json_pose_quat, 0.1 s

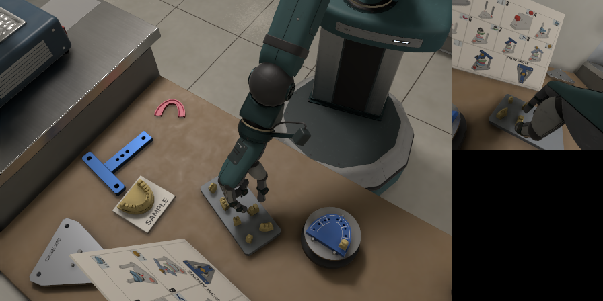R 687 -77 52, 18 32 -93, 80 -60 -5, 13, tips 15 27 124, 15 66 125, 6 44 75. Camera 987 71 797, -45 -27 -85, -39 92 -9
{"arm": {"position": [0.687, -0.077, 0.052], "rotation": [0.105, -0.882, -0.433, -0.154], "gripper": 0.013, "thumb": [0.015, 0.027, 0.124], "index": [0.015, 0.066, 0.125], "middle": [0.006, 0.044, 0.075]}}

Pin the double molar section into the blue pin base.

{"arm": {"position": [0.689, -0.073, 0.038], "rotation": [0.106, -0.883, -0.430, -0.158], "thumb": [0.015, 0.026, 0.124], "index": [0.015, 0.067, 0.125], "middle": [0.006, 0.044, 0.074]}}
